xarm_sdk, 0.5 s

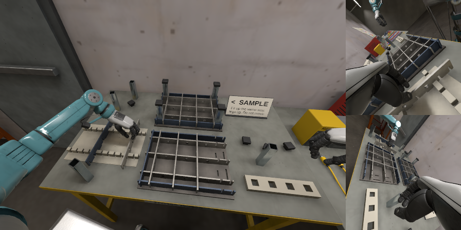R 462 -318 225, 0 1 -100, 50 87 1, 13, tips 15 33 124, 21 61 125, 5 60 125. L 446 343 75, 2 -6 -100, -21 98 -6, 12, tips 16 -34 124, 22 -60 126, 4 -61 125. Base. Head 18 44. Camera 119 26 607, 68 23 -70, 32 -95 0
right.set_servo_cartesian([461.5, -317.5, 225.2, 179.6, 0.0, 149.9])
right.set_gripper_position(117)
right.move_thumb(15.3, 32.5, 124.4)
right.move_index(20.9, 61.2, 125.3)
right.move_middle(4.7, 60.3, 125.0)
left.set_servo_cartesian([446.3, 343.3, 74.8, -176.4, 0.6, -167.9])
left.set_gripper_position(103)
left.move_thumb(15.5, -33.6, 124.1)
left.move_index(21.7, -59.9, 125.8)
left.move_middle(3.6, -60.7, 125.4)
base.move(0.0, 0.0, 0.0)
head.move(18.4, 44.1)

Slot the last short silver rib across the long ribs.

right.set_servo_cartesian([461.5, -317.5, 225.3, 179.6, 0.0, 150.0])
right.set_gripper_position(113)
right.move_thumb(14.5, 32.8, 124.5)
right.move_index(20.2, 60.6, 125.3)
left.set_servo_cartesian([447.2, 343.7, 63.0, -176.6, 0.1, -167.9])
left.set_gripper_position(105)
left.move_thumb(15.6, -33.5, 124.2)
left.move_index(21.6, -60.0, 125.8)
